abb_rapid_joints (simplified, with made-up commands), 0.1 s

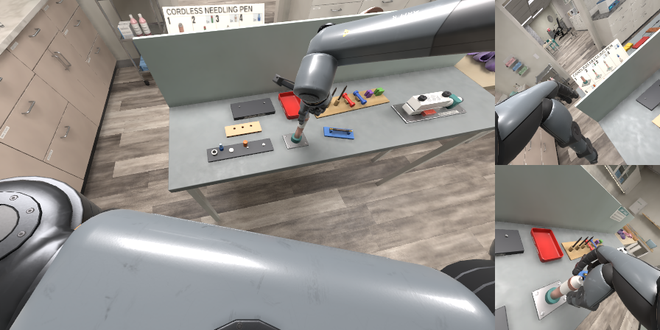R joints 112 54 -111 105 -107 71 -71, 550 -112 141, 1 -1 -100, 85 -53 2, 20, tips 17 21 124, 26 71 125, 6 44 75, -13 40 66. L joints 83 107 -46 118 95 -88 51, 500 362 451, 0 -1 -100, -97 -26 0, 96, tips 17 13 122, 29 -106 123, 6 -107 125, -18 -107 121. Torso joints 676. Base. Head 10 62. Camera 114 12 552, 47 8 -88, 17 -98 0
T_ROB_R: MoveAbsJ [111.8,54.0,-110.7,104.8,-106.8,71.1,-71.1], v10, fine, tool0;
T_ROB_R: g_MoveTo 19.8;
T_ROB_R: Set_thumb [16.6,21.3,123.5];
T_ROB_R: Set_index [25.7,71.3,125.1];
T_ROB_R: Set_middle [5.6,43.9,74.5];
T_ROB_R: Set_ring [-13.1,40.2,66.4];
T_ROB_L: MoveAbsJ [82.8,107.0,-46.3,118.2,94.7,-88.1,50.8], v10, fine, tool0;
T_ROB_L: g_MoveTo 96.0;
T_ROB_L: Set_thumb [16.9,12.7,122.0];
T_ROB_L: Set_index [29.1,-106.0,123.5];
T_ROB_L: Set_middle [5.6,-106.9,124.6];
T_ROB_L: Set_ring [-18.0,-107.0,121.0];
Set_torso [675.9];
Set_base [0.0,0.0,0.0];
Set_head [10.0,61.7];

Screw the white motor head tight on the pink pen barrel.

T_ROB_R: MoveAbsJ [111.1,62.2,-111.4,109.9,-111.9,56.7,-90.3], v400, fine, tool0;
T_ROB_R: g_MoveTo 12.9;
T_ROB_R: Set_thumb [16.6,26.4,123.5];
T_ROB_R: Set_index [24.7,65.3,125.1];
T_ROB_R: Set_middle [5.6,44.0,74.3];
T_ROB_R: Set_ring [-13.3,39.9,66.1];
T_ROB_L: MoveAbsJ [82.8,107.0,-46.3,118.2,94.6,-88.1,50.8], v10, fine, tool0;
Set_head [10.0,61.6];
